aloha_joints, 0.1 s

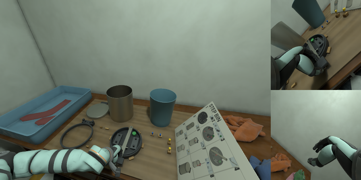R joints 70 120 -49 89 132 -48 6, 474 -550 1308, 50 0 -87, 87 -1 50, 30, tips 13 18 104, 18 61 105, 3 61 105. L joints 34 63 -55 134 46 -89 104, 390 198 855, 1 -4 -100, -100 2 -1, 23, tips 13 -20 104, 18 -56 105, 3 -56 106. Torso joints 266. Base. Camera 136 23 1419, 84 24 -49, 26 -96 -3
[0.592, 1.103, -0.968, 2.333, 0.810, -1.555, 1.807, 0.28, 0.013, -0.020, 0.104, 0.018, -0.056, 0.105, 0.003, -0.056, 0.106, 1.220, 2.098, -0.864, 1.545, 2.305, -0.836, 0.104, 0.37, 0.013, 0.018, 0.104, 0.018, 0.061, 0.105, 0.003, 0.061, 0.105, 0.266, 0.000, 0.000, 0.000]

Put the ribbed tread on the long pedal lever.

[0.581, 1.091, -0.976, 2.321, 0.783, -1.547, 1.805, 0.10, 0.014, -0.037, 0.100, 0.018, -0.045, 0.102, 0.003, -0.049, 0.104, 1.220, 2.098, -0.864, 1.545, 2.306, -0.836, 0.103, 0.37, 0.013, 0.018, 0.104, 0.018, 0.060, 0.105, 0.003, 0.060, 0.105, 0.266, 0.000, 0.000, 0.000]
